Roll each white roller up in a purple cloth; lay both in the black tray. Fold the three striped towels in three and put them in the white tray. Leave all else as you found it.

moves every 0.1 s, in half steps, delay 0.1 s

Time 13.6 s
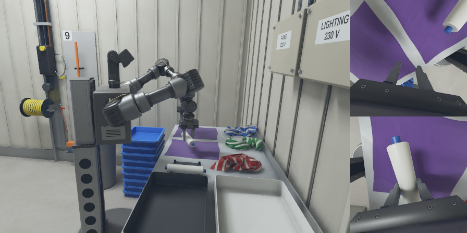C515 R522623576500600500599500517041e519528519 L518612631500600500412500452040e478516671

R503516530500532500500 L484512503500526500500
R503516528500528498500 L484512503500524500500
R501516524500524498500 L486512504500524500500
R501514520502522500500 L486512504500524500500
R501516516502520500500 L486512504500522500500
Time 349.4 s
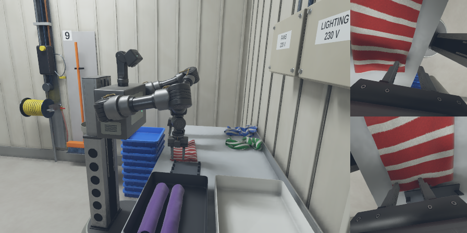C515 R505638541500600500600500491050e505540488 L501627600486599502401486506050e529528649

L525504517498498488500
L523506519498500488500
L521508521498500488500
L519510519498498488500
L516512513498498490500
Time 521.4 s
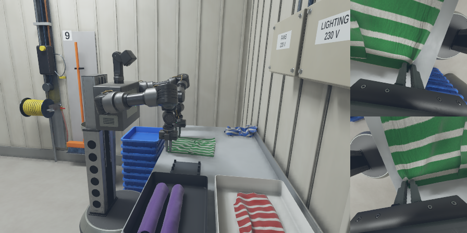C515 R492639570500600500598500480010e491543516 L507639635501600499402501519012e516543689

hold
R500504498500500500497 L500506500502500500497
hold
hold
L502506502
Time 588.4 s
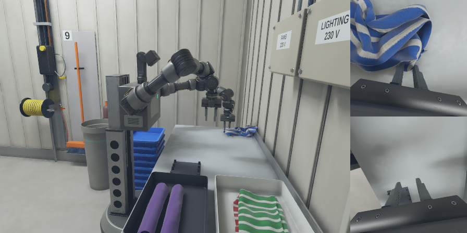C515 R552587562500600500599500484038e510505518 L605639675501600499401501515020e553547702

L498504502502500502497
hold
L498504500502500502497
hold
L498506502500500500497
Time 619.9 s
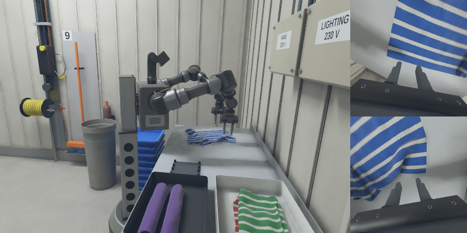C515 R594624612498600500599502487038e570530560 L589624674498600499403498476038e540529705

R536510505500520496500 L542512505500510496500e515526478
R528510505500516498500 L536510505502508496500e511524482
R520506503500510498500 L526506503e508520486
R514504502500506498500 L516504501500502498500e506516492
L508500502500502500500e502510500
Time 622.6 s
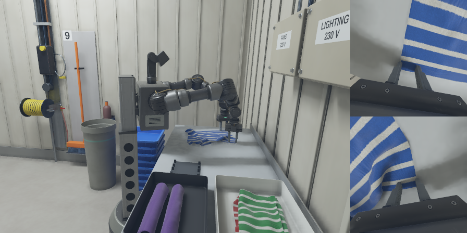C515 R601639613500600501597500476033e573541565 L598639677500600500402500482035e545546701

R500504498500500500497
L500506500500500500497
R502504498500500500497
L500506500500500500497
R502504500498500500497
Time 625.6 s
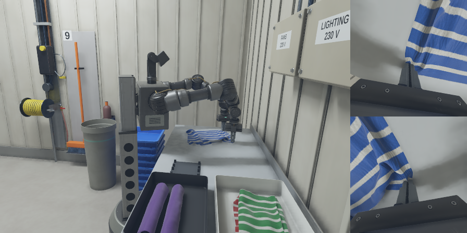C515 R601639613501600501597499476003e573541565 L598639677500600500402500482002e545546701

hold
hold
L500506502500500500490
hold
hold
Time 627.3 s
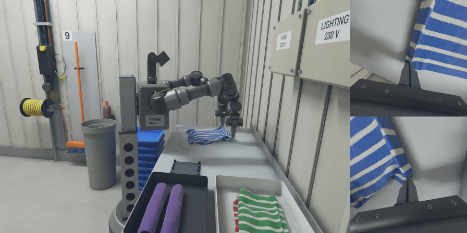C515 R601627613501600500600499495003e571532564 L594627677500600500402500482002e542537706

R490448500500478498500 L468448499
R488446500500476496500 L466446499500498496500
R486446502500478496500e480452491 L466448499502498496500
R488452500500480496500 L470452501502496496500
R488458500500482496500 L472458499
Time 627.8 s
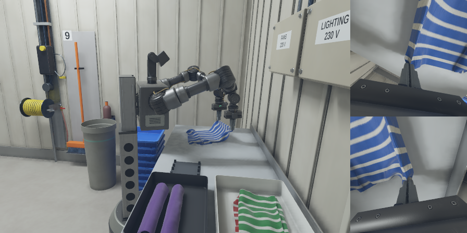C515 R598614613504600501599496514003e567521562 L586614676504600501402504480002e537527713

R490470498500486498500 L478470499500498498500
R494480498500492500500 L486480500e488478508
R498490500500496500500 L494490500
L498496500
hold
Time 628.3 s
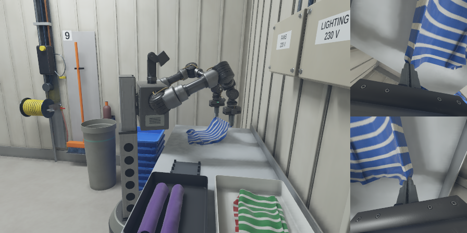C515 R597609613505600502598494521003e565518560 L583609676505600501402505479002e535523714

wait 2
R494490498 L494490500
R490478496500500498500 L488478498500500498500
R480458495500500496500 L480458497
R472442495500500496500 L472442495502500496500
R464426493500500496500 L466426493502500494500e460434501
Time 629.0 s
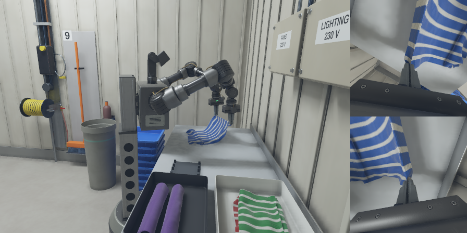C515 R594603613507600502597493521003e562513558 L581603676506600501403506479002e531517716

R460418491500500494500 L460418493502500494500e452426498
R456412490502500494500 L456412490502500496500e450430502
R456412490502500494500 L454412490500500496500e446432500
R458416491500500494500 L458416493500500494500e440430496
R458422491500500494500 L458422493502500494500e442440496
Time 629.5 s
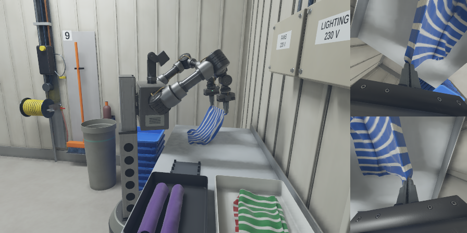C515 R584582611512599504597487521003e552499550 L570582673512599502403512479002e518499716

R460428493500500496500 L460428493502500494500e450452498
R462434491500500496500 L460434493502500496500
R462438493500500496500 L462438493502500496500
R460438491502500494500e453462482 L462438493502500496500
R458438491502500494500e445458482 L460438491500500494500e440456492
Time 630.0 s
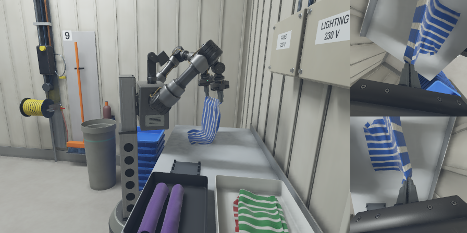C515 R574564608517598504596483521003e541489545 L560564671517599504404517479002e506489716

R458438491500500494500e434454486 L458440491500500494500e432454490
R458440491500500494500e438460488 L458440493502500494500
R460442493500500494500e444468486 L460442493502500494500
R464448493500500496500e454476486 L464446493
R466450493500500496500e456480488 L466450493500500496500
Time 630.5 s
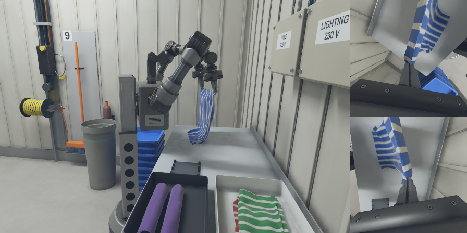C515 R564549606523597505595477521003e526480542 L550549669522597505405523479002e491479714

R468450493502500496500e456480488 L466450493502500496500
R466448493502500496500 L464450493502500494500
R464448493500500496500 L464448493
R464450493500500496500 L466450493500500496500
R468454495500500496500 L470454495502500496500
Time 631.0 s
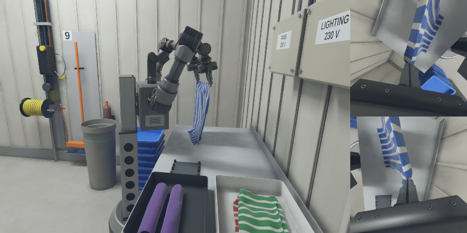C515 R555536604526596506594473521003e515475539 L541536667526596505406526479002e480474712

R474460495500500496500 L472460495502500496500
R480470495 L478470495
R486480496500500498500 L486480498500500498500
R494490498
L500498500
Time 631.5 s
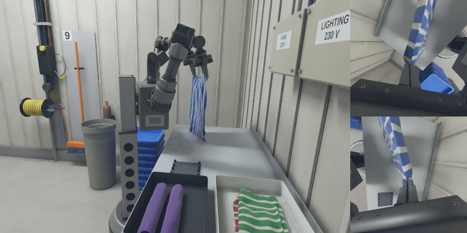C515 R549528603529596507593470520003e509473538 L535528666529596506407529480002e474472710

hold
hold
hold
hold
hold
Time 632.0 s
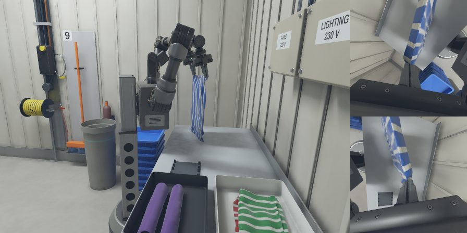C515 R549528603529596507593470520003e509473538 L535528666529596506407529480002e474472710

hold
hold
hold
hold
hold
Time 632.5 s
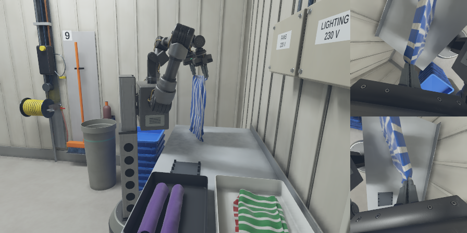C515 R549528603529596507593471520003e509473538 L535528666528596506407529480002e474472710

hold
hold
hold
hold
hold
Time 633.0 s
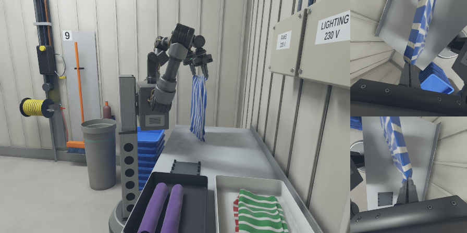C515 R549528603529596507593471520003e509473538 L536528666528596506407529480002e474472710

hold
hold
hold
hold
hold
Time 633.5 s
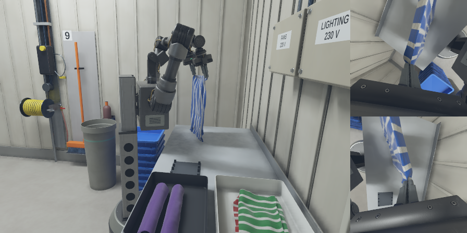C515 R549528603529596507593471520003e509473538 L536528666529596506407529480002e474472710

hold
R504502500 L504500502
R508504502 L508502502
R514506502 L514508504
R520510505 L520510505
R522512505 L524512505
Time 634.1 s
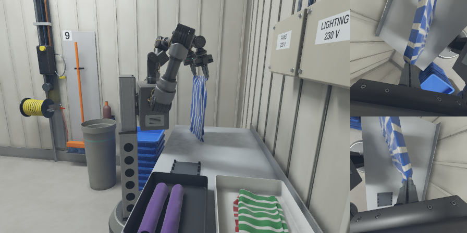C515 R551529603529596507593470520003e511474539 L537529666528596506407529480002e476473710

R524514505 L524514505
R524514505 L524516505
R524516505 L524516505
R526518505500500500500 L526518507
R528520505 L526520507e516506499
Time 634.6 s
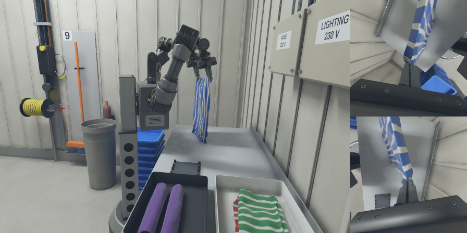C515 R557533605529596507593471520003e516475541 L544533667528596506406529480002e481474710

R530522507500500502500 L528522507500500502500
R530524505 L530524507
R532526505e522506509 L532526507
R534528507500500500500 L534528507
R534530507 L536530507500500502500
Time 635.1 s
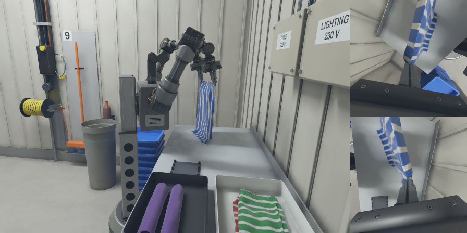C515 R565539606527596507594472520003e522477543 L551539669527596506406528480002e488477711

R536532507500500502500 L536532507
R538536507 L538536507
R542538507 L542538509
R542540507 L542540511
R544542510500500500500 L544542510500500500500
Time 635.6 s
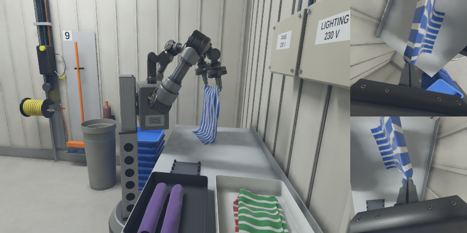C515 R575548608526596506594473520003e531482547 L561548671526596506406527480002e497482711

R544544510 L544544510
R544546510 L544546510500500502500e536522495
R544544508500500500500 L544544510
R542542507 L542542509
R542542509500500500500e527520519 L542542509
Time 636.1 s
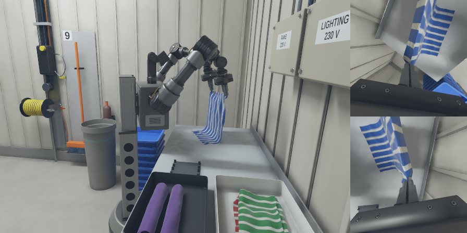C515 R586559611526596506594474520003e541488551 L573559674525597505405525480002e507488710

R542544509 L542544509
R542542509 L542544509
R542544507 L542544509
R542544507 L542544507
R542544507 L542542507
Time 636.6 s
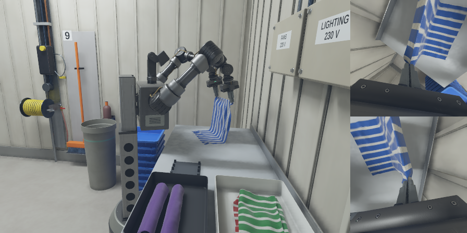C515 R597571613525597506594474521003e548495556 L583571676525597505405525480002e517495709

R542542509 L542544509
R540542509 L540544509
R540542509 L540542509
R540542507 L540542509e526528489
R540544507 L540544507e526528487
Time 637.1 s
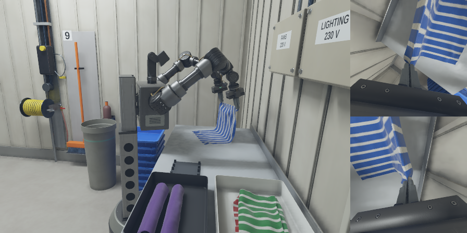C515 R608582616525597506594474521003e556503561 L594582679525597505405525480002e525503707

R542546507 L540546509
R544548510 L542548509
R544550510e529548521 L544550510
R540548509e527548521 L542548509e534552493
R536542505 L536542509e528548497
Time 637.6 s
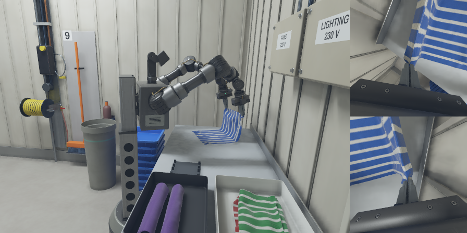C515 R618594618525597506594474521003e563514567 L605594681525597505405525480002e533514704

R528530505 L526530507
R518520505 L518518503
R508508502 L508508500
hold
hold
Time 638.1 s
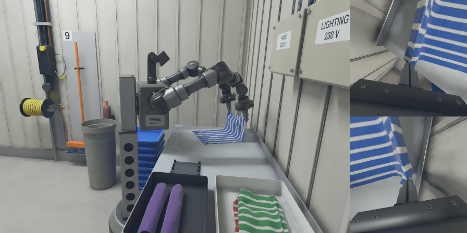C515 R624600619525597506594474521003e565519570 L610600682525597505405526480002e536519703

hold
L500500502
hold
hold
hold
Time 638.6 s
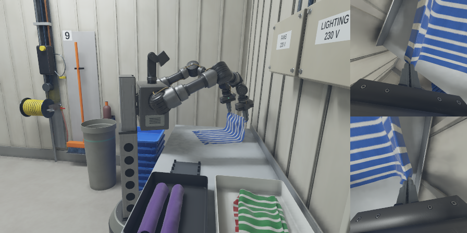C515 R624600619526596506594474521003e565519570 L610600682525597505406526480002e536519703

R502506500 L504504502
R508512502 L508512502
R512522504 L512522504
R516528505e516534509 L514528504e514532502
R514530504 L514528504e514534504
R510528504 L510528504
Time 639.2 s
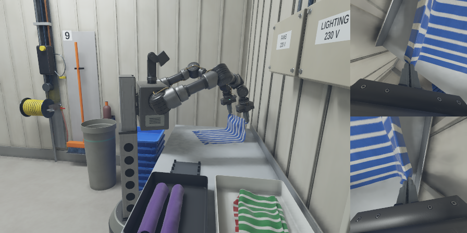C515 R626605620526596506594474521003e567524572 L612605683525597505405526480002e539525703

R500522502500500500500 L502522502
R490518498 L490518500500500500500
R482514495500500502500 L482514497500500502500
R476514495500500504500 L476514495500500504500
R474514493498500504500 L472516493
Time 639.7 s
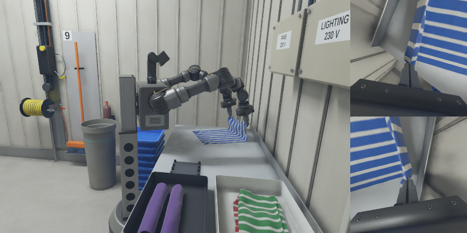C515 R625610620524597506595475521003e568527570 L611610683524597505405525480002e539527705

R472516493498500504500 L472518493498500504500
R470518493500500504500 L472518495498500504500
R470520495500500504500 L470518495500498506500
R470520493500500506500 L468520493500500506500
R468522493498500506500 L468522493500500506500
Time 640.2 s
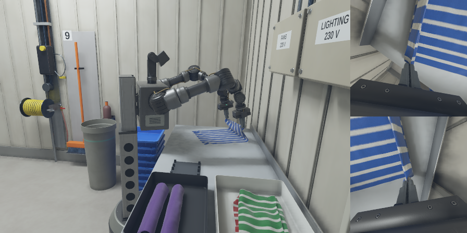C515 R618615619521598505595478521003e569528566 L604615681520598505405521479002e539528709

R468522493498500506500 L468522495498500504500
R470522495 L470522495498500504500
R472522493500500504500 L472522495500500504500
R474524493500500504500 L474524495500500506500
R476524493500500504500 L474524495
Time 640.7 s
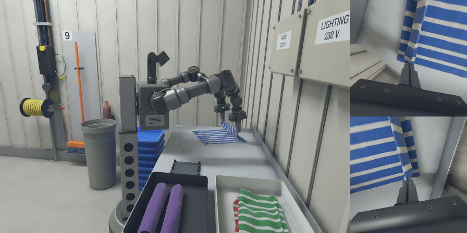C515 R610621617517598504596482521003e570530563 L596621680517599504404517479002e539531712

R476524495500500504500 L476524495500500504500e500506506
R478524497498500504500 L478524497e500504504
R480524495498500504500 L480524495500500504500
R482524495 L482524495
R484524495500500504500 L486524498498500504500
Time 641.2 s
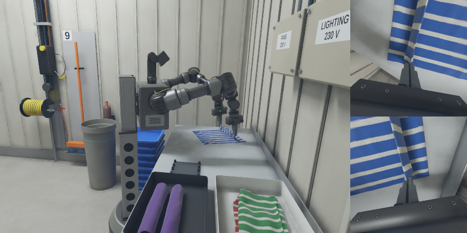C515 R605627615514599503597486521003e571533562 L591627678513599503403514479002e539533713

R486524498500500504500 L486524498498500504500
R488522498500500504500e502506504 L488522498500500504500
R492518498500500504500e502506504 L490518500
R494510498 L494512500500500502500
R496506500 L496506500
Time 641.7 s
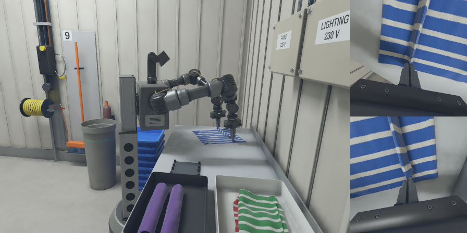C515 R602632615511599503597489521003e572536562 L588633678511599502403511479002e540536714

R498502500
hold
hold
R500500500498500502527 L500500500500500504528
R500500500498500506500 L500500500500500506500
R500500500498500510500 L500500500498500508500
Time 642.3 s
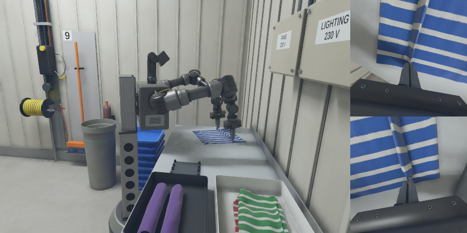C515 R601633615510600502597490521005e572536563 L588633678509600502403509479011e540537713

R500500500498500512500 L500500500498500510500
R496500500498500512500 L496500498498500512500
R492502500498500512500 L492502498498500514500
R488506498498500512500 L488506498498500514500
R484508495498500514500 L484508497498500514500
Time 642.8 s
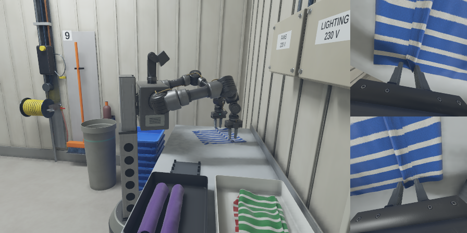C515 R600633615499600500598501521030e572538566 L587633678499600500402499478030e542538711

R482506495498500514500 L482506495498500512500
R480504495498500512500 L480506495498500512500
R480504497498500510500 L480504495498500512500
R480504497498500510500 L480502497498500510500
R480502495498500510500 L482500497498500508500
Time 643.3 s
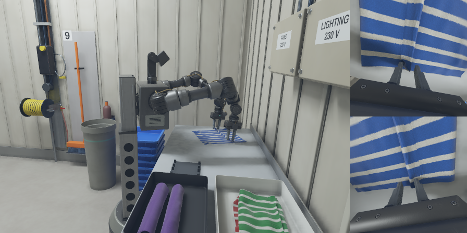C515 R596635614489599498597511521030e573539567 L582635676488599497403488479030e542540709

R480502495498500510500 L480502497498500508500
R480500495498500508500 L480502495498500508500
R478500495498500506500 L480500495500500508500
R478500495500500506500 L480500495500500506500
R480500495 L478500495500500504500
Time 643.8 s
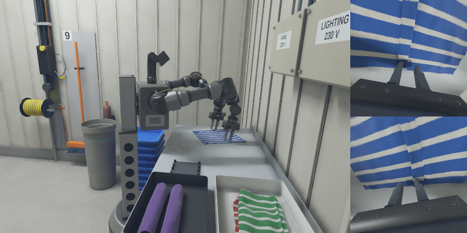C515 R591635612482598496596519521030e573540567 L577635675481598496404481479030e542541710

R480500495498500504500 L478500497498500504500
R480498495498500504500 L480498495498500504500
R480498497 L480498495500500504500
R480498495500500502500 L480498495
R482496495 L480496495
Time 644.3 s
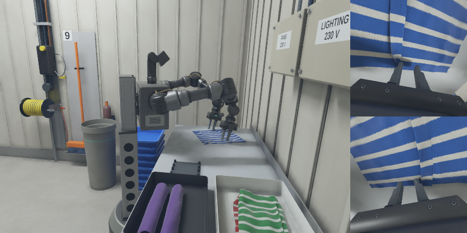C515 R586635611479598496595522520030e573540565 L572635674478598495405478479030e542540712

R482494497 L482494497e494490512
R482492497 L482492497e494486508
R480486495 L482486495
R476474493502500496500e493472480 L476474495500500496500
R470462493502500492500 L470462493500500492500
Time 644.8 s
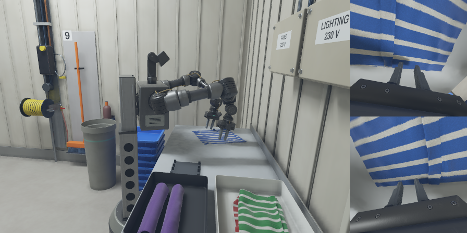C515 R581633610479598496595522520030e572537561 L567633673479598496405478479030e540537715

R466448493502500488500 L464448493502500488500
R464442493503500484500 L464444493502500486500
R472450495502500486500 L472450495502500486500
R480464495502500490500 L480462495502500488500
R490480498 L490480498
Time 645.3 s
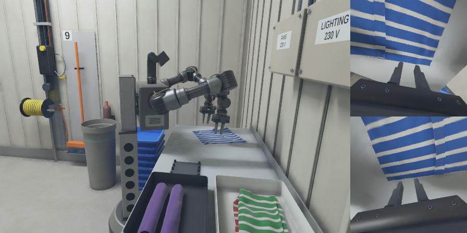C515 R573620609490600498597510521030e569527553 L559621672490599497403490479030e534528721

R496494500500500498500
R500500500
hold
hold
R506502506500500500540 L506502498500500500540
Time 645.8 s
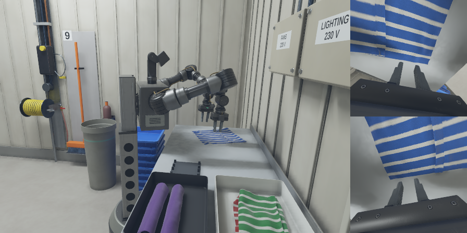C515 R572619608492600498597508521030e569526553 L559619671491600498403491478030e534527721

R514506512500500502500 L516506495
R525512523 L530512491500500502500
R537518533500500504500 L542518487500500504500
R545522542500500504500 L553522484500500504500
R549524544500500504500 L557524480500500504500
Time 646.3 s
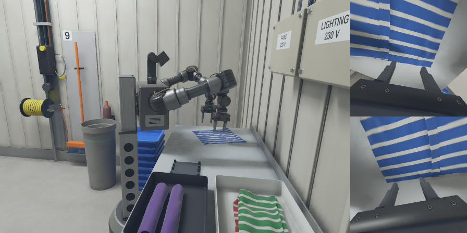C515 R578622614489599498597511521069e570530561 L566622669489599498403489478070e538530715

R550526546500500504500 L559526480498500504500e524520443
R550528546 L559526480498500504500
R547528542498500502500 L555528482
R541526537498500502500 L547528482500500502500
R529524529500500502500 L534524487
